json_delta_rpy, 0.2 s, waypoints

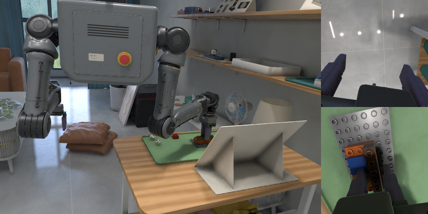R 223 -489 51, 0 0 -100, -97 -22 0, 30. L 249 303 65, 0 0 -100, 0 -100 0, 94. Base. Camera -943 -84 591, 94 -12 -31, -10 -99 8

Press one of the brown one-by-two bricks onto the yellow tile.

{"right": {"position": {"x": 2.2, "y": -3.5, "z": 11.0}}, "left": {"position": {"x": 0.1, "y": -0.1, "z": -0.1}}}
